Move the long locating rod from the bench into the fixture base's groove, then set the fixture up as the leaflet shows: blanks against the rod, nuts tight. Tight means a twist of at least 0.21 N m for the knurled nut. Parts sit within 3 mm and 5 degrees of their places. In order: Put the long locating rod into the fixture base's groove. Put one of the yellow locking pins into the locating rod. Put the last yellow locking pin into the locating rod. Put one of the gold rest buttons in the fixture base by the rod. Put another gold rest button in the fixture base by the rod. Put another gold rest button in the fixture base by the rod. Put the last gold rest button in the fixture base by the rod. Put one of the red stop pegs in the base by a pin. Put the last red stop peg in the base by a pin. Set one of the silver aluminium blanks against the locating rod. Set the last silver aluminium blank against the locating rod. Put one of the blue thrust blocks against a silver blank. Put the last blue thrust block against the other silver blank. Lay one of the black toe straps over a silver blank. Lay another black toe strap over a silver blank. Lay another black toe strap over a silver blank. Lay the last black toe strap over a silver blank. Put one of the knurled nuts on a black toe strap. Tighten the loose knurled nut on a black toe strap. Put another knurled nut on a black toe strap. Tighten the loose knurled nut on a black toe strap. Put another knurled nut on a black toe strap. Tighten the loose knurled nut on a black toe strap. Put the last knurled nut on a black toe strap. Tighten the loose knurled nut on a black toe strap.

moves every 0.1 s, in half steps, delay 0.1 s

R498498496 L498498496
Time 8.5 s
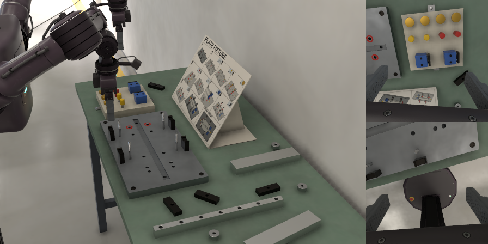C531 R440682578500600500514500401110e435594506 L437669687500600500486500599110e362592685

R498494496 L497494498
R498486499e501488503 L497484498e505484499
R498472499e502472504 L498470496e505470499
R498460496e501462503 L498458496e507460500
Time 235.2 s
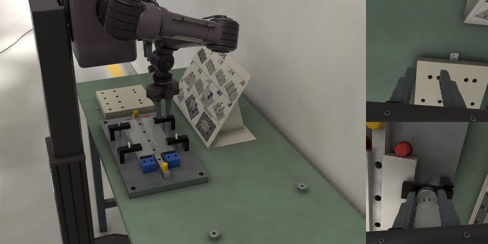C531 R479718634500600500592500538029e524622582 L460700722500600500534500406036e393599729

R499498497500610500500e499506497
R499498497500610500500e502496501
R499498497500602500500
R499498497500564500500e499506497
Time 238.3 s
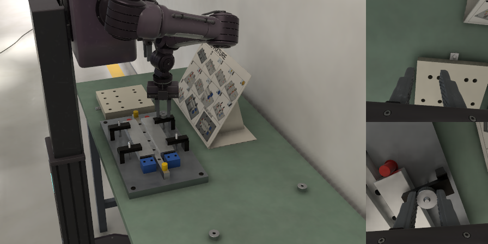C531 R478718634500600500600500500027e524619584 L460700722500600500534500406036e393599729

R499498497500550500500
R499498497500530500500
hold
hold
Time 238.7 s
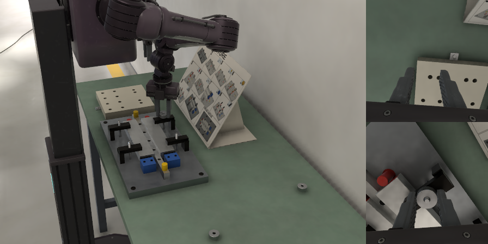C531 R478718634500600500597500476028e524622583 L460700722500600500534500406036e393599729

R499498497500504500514
hold
hold
hold
hold
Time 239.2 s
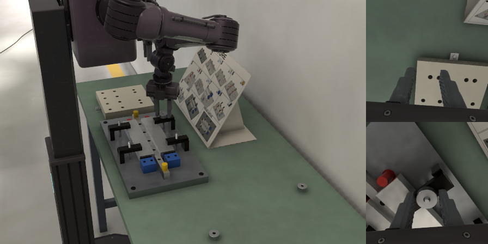C531 R479718634500600500597500475040e524622582 L460700722500600500534500406036e393599729

hold
R497496498
R498482499e501488505
R503468495500496500506e507478500
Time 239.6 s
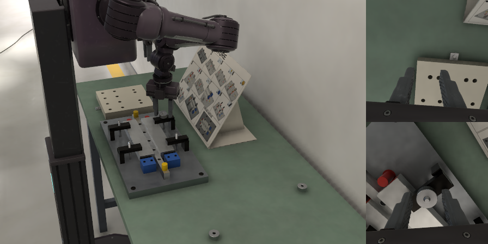C531 R478717634500600500597500474042e524621583 L460700722500600500534500406036e393599729

R524468479500476500500e520466479
R547478461500454500500e528460456
R568492445500436500500e531458437
R580504436500426500500e530454427
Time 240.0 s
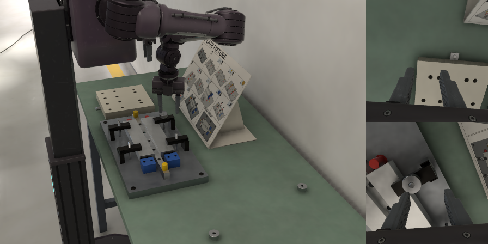C531 R488712627500600500600500506048e529613574 L460700722500600500534499406036e393600729

R584508434500422500500
R583508435500420500500
R580508436500420500500
R583508435500418500500
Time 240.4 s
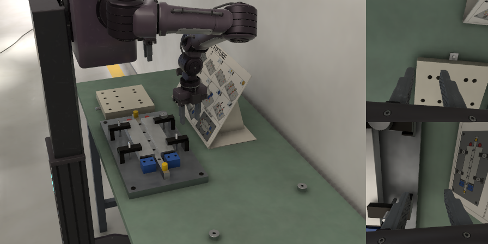C531 R504714615500600500584500555048e533606561 L460700722500600500533500406036e393600729

R585508436500418500500e500486423 Le503500502
R584508434500420500500e494508413
R583510431500420500500e489512421
R582510433501420498500e487504432
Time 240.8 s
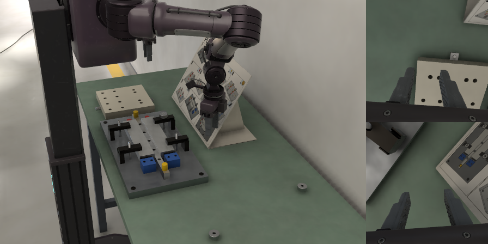C531 R525716599499600500530501595048e532603539 L460700722500600500534500406036e393599729

R583508435501420498500e486506442
R584506438500420500500e486506450
R582508437500420500500e485512459
R583508435500420500500e490504473
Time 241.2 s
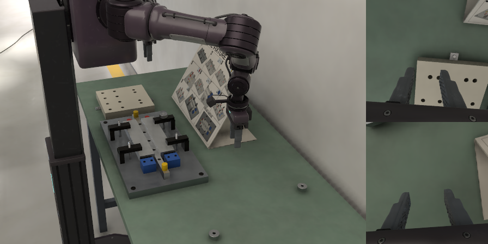C531 R544718585500600500471500596048e529604527 L460700722500600500534500406036e393600729

R584508434501420498500e492502479
R583508435501418498500e496504488
R581508434500418500500
R583508435500420500500e504502512
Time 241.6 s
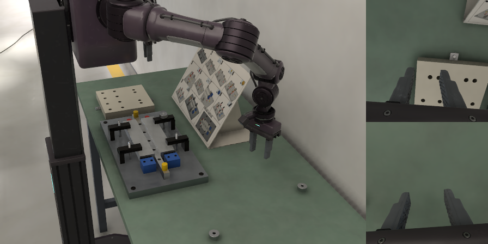C531 R563720571499600500421500561048e528604525 L460700722500600500534500406036e393600729

R585508436501420498500e504514512
R583508435501420498500e504520516
R582508437501420498500e509524528
R574510442498426499500e511524544
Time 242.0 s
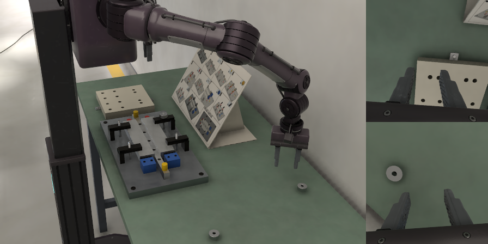C531 R579722559500600500401500513048e528606526 L460700722500600500534500406036e393600729

R551516458498448499500
R527520479501472498500
R508514491501488498500
hold
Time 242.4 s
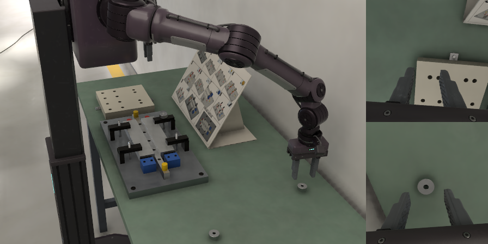C531 R589726551500600500402500479048e530611534 L460700722500600500534500406036e392600729

hold
hold
R498510499
R500522500
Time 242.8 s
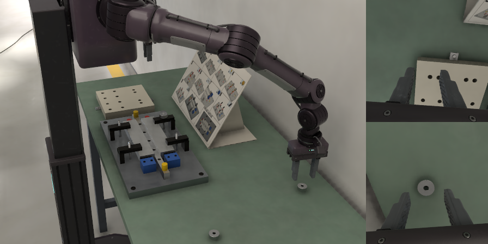C531 R589726551500600500402500479048e530611534 L460700722500600500534500406036e392600729

R498536499
R497542501
R497538498
R497526498
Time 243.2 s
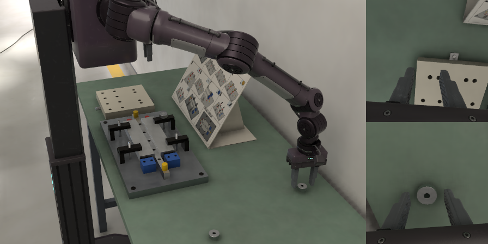C531 R589736552500600500402500479048e529619539 L460700722500600500534500406036e392600729

R497512498
R498502499
hold
R497498498500500500460
R497498498500500500460
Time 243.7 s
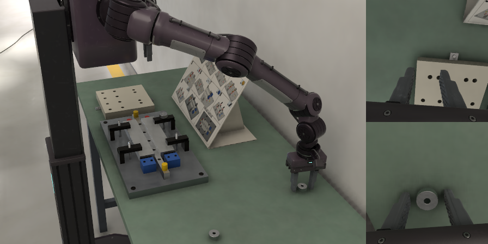C531 R589737552500600500402500479048e529621541 L460700722500600500534500406036e392600729

R497498498500500500460
hold
hold
R498498499500500500460
hold
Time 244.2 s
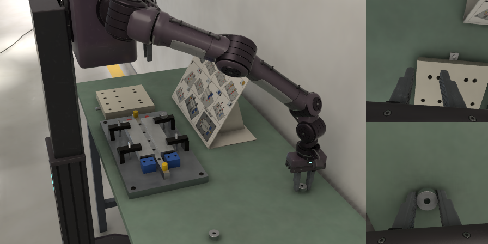C531 R589737552500600500402500479029e529621540 L460700722500600500534500406036e392600729

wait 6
R496498500
hold
hold
hold
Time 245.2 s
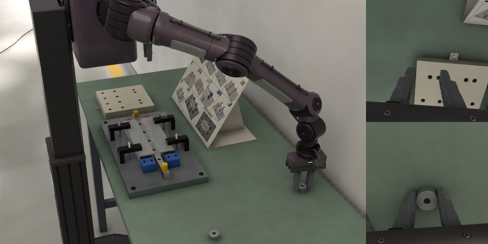C531 R589737552500600500402500479028e529621541 L460700722500600500534500406036e392600729

R490484501
R480470507500494500500
R454464519500480500500
R424468534500466500500
